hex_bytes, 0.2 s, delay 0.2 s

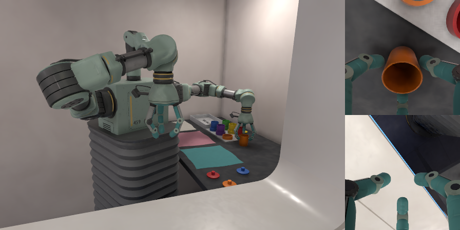R -27 227 701, 0 100 0, 74 0 67, 39, tips 0 -28 146, 24 14 146, -24 14 146. L 426 464 1342, 0 100 0, 21 0 98, 58, tips 0 36 147, 32 -19 146, -32 -19 146. Base. Camera 1396, 0 24 97, 100 -1 0

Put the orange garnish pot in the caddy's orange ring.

800800800800800800B8D800800800800800800800800800800800800800800800C1F8007F98017EA81E800824813800800800800
